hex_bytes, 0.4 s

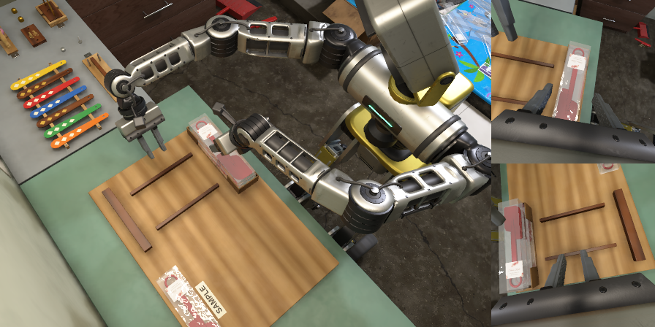R -204 946 532, 32 86 -39, -77 0 -64, 28. L -15 926 557, -31 86 39, 79 0 62, 76. Base. Camera 1065, 4 88 46, 100 -4 0

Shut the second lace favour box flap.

800800800800800800BED80E80262B8008008004FE800800800
